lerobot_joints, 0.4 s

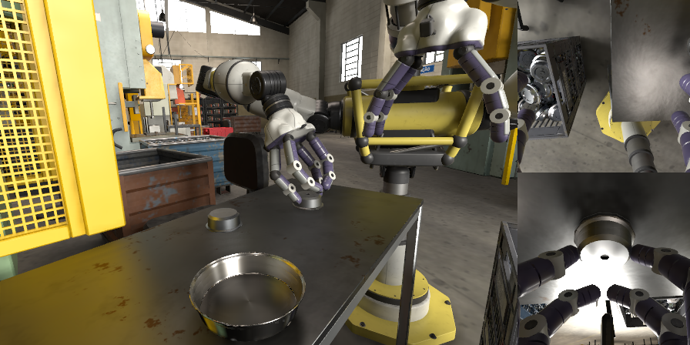R joints -31 113 40 127 112 -51 -99, 610 -342 50, 29 43 -86, -83 55 0, 67, tips 29 -45 234, 29 48 234, -29 16 227, -29 -17 228. L joints 121 1 -92 71 -63 98 -48, 668 -98 215, 0 0 -100, -49 -87 0, 202, tips 29 117 235, 29 -117 235, -29 -117 235, -29 117 235. Torso joints 337. Camera 1321 -304 257, -94 -25 -22, -25 97 -3
{"right_j1.pos": -30.8, "right_j2.pos": 112.7, "right_j3.pos": 39.6, "right_j4.pos": 126.7, "right_j5.pos": 111.6, "right_j6.pos": -50.8, "right_j7.pos": -99.1, "right_grip.pos": 33, "right_thumb_x.pos": 29.5, "right_thumb_y.pos": -44.6, "right_thumb_z.pos": 234.3, "right_index_x.pos": 29.5, "right_index_y.pos": 47.9, "right_index_z.pos": 234.4, "right_middle_x.pos": -29.5, "right_middle_y.pos": 16.4, "right_middle_z.pos": 227.0, "right_ring_x.pos": -29.5, "right_ring_y.pos": -17.2, "right_ring_z.pos": 227.5, "left_j1.pos": 121.5, "left_j2.pos": 1.3, "left_j3.pos": -92.1, "left_j4.pos": 71.0, "left_j5.pos": -62.9, "left_j6.pos": 97.6, "left_j7.pos": -48.0, "left_grip.pos": 100, "left_thumb_x.pos": 29.5, "left_thumb_y.pos": 116.8, "left_thumb_z.pos": 234.6, "left_index_x.pos": 29.5, "left_index_y.pos": -116.6, "left_index_z.pos": 234.6, "left_middle_x.pos": -29.5, "left_middle_y.pos": -116.6, "left_middle_z.pos": 234.6, "left_ring_x.pos": -29.5, "left_ring_y.pos": 116.8, "left_ring_z.pos": 234.5, "t1.pos": 336.6}

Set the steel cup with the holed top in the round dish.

{"right_j1.pos": -28.2, "right_j2.pos": 113.2, "right_j3.pos": 40.7, "right_j4.pos": 126.1, "right_j5.pos": 113.5, "right_j6.pos": -53.0, "right_j7.pos": -97.4, "right_grip.pos": 26, "right_thumb_x.pos": 29.5, "right_thumb_y.pos": -23.0, "right_thumb_z.pos": 228.7, "right_index_x.pos": 29.5, "right_index_y.pos": 15.4, "right_index_z.pos": 225.7, "right_middle_x.pos": -29.5, "right_middle_y.pos": 16.2, "right_middle_z.pos": 227.0, "right_ring_x.pos": -29.5, "right_ring_y.pos": -16.3, "right_ring_z.pos": 226.8, "left_j1.pos": 121.5, "left_j2.pos": 1.4, "left_j3.pos": -92.1, "left_j4.pos": 71.1, "left_j5.pos": -62.9, "left_j6.pos": 97.6, "left_j7.pos": -48.0, "left_grip.pos": 100, "left_thumb_x.pos": 29.5, "left_thumb_y.pos": 116.8, "left_thumb_z.pos": 234.6, "left_index_x.pos": 29.5, "left_index_y.pos": -116.6, "left_index_z.pos": 234.6, "left_middle_x.pos": -29.5, "left_middle_y.pos": -116.6, "left_middle_z.pos": 234.6, "left_ring_x.pos": -29.5, "left_ring_y.pos": 116.8, "left_ring_z.pos": 234.5, "t1.pos": 336.7}
